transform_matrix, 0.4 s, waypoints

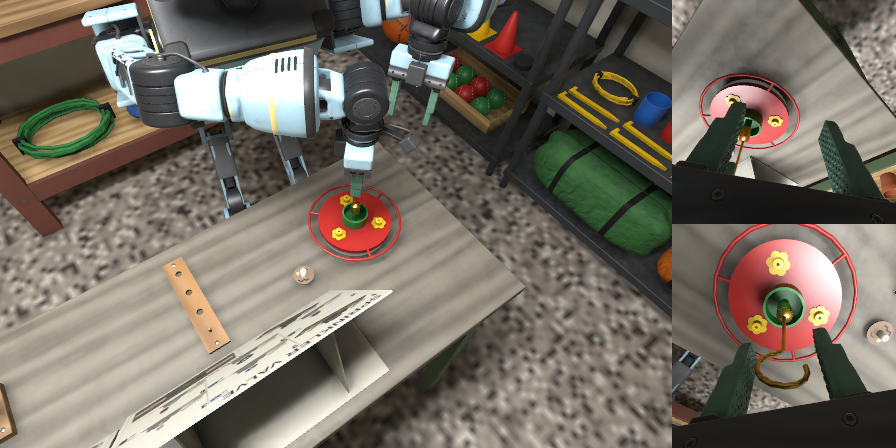R 513 94 168, -1 1 -100, 87 -50 -2, 48. L 426 245 210, 18 -18 -97, 71 70 0, 62. Base. Camera 1002 -168 833, -51 23 -83, 39 92 1
right matrix: 0.500 0.866 -0.012 0.513 0.866 -0.500 0.009 0.094 0.002 -0.015 -1.000 0.168; gripper: 0.048
left matrix: -0.677 0.714 0.175 0.426 0.692 0.700 -0.179 0.245 -0.251 0.000 -0.968 0.210; gripper: 0.062
base: 0.000 0.000 0.000

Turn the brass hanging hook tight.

right matrix: -0.360 0.933 -0.009 0.513 0.933 0.360 0.005 0.094 0.007 -0.007 -1.000 0.169; gripper: 0.004
left matrix: -0.678 0.714 0.175 0.426 0.692 0.700 -0.179 0.246 -0.251 0.000 -0.968 0.210
